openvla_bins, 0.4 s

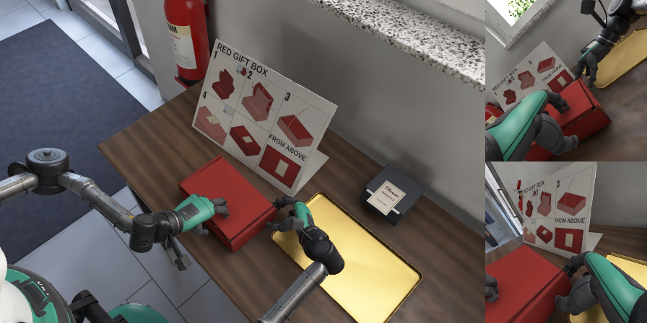R 83 145 971, -69 13 71, 39 -76 52, 44, tips 15 17 125, 23 76 125, 6 77 125, -10 40 66, -21 39 60. L -75 157 931, 26 37 89, -70 71 -9, 51, tips 15 -15 125, 24 -80 125, 6 -82 125, -10 -40 65, -21 -39 59. Base. Camera 925, -3 -57 -82

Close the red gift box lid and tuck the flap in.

129 127 127 128 128 128 117 128 128 128 128 128 128 128 128 128 128 128 128 128 128 128 129 131 131 128 128 128 135 128 128 128 128 128 128 128 129 128 128 128 128 128 128 129 128 128 128
